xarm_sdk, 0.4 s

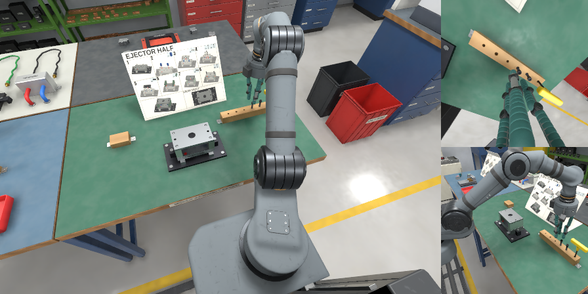R 635 -216 117, 1 0 -100, 98 -20 1, 27. Base. Camera 8 146 748, 54 -18 -82, -31 -95 0
arm.set_servo_cartesian([635.5, -215.7, 116.5, 179.6, -0.3, 78.3])
arm.set_gripper_position(177)
base.move(0.0, 0.0, 0.0)

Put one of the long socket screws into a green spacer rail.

arm.set_servo_cartesian([650.5, -224.2, 107.1, 179.5, 0.1, 79.6])
base.move(0.0, 0.1, 0.0)
